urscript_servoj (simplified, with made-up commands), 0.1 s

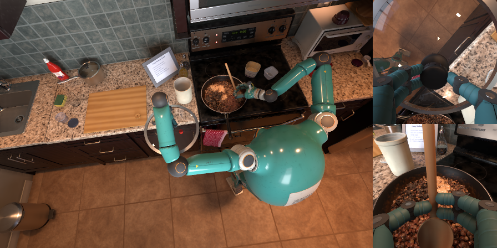R joints 127 56 -95 137 -147 66 12, 483 21 141, 77 43 -47, 49 -87 1, 5, tips 0 -13 129, 12 9 130, -12 9 130. L joints 151 108 -104 90 -72 116 35, 377 499 243, -1 -1 -100, 93 37 -1, 33, tips 0 26 145, 12 -24 146, -12 -25 146. Torso joints 437. Base. Camera -85 507 1124, 43 -9 -90, -37 -93 -8
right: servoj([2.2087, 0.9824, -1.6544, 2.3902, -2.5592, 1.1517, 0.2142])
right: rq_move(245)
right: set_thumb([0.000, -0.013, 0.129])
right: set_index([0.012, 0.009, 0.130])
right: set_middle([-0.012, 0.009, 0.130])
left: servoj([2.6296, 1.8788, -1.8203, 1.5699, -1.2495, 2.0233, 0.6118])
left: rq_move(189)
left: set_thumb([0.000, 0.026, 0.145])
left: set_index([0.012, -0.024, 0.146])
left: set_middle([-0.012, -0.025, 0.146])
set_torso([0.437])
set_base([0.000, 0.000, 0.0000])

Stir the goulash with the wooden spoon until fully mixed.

right: servoj([2.1616, 0.9163, -1.6915, 2.3520, -2.6723, 1.1442, 0.2446])
right: rq_move(255)
right: set_thumb([0.000, 0.004, 0.117])
right: set_index([0.012, -0.006, 0.121])
right: set_middle([-0.012, -0.005, 0.121])
left: servoj([2.6566, 1.8747, -1.8406, 1.5639, -1.2494, 2.0295, 0.6116])
left: rq_move(219)
left: set_thumb([0.000, -0.004, 0.133])
left: set_index([0.012, 0.000, 0.137])
left: set_middle([-0.012, 0.001, 0.135])
set_base([0.000, 0.000, -0.0001])
